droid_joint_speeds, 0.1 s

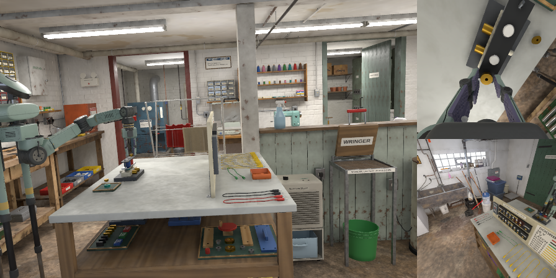R joints -55 113 84 84 67 98 -141, 761 90 1000, 0 0 -100, -95 -32 0, 30. Torso joints 617. Base. Camera 1144 -1888 1316, 5 99 -13, 100 -6 -6

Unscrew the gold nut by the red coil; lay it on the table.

[0.03, -0.16, -0.18, 0.00, 0.18, 0.17, 2.16, 0.75, -0.001, 0.000, 0.000, 0.00]
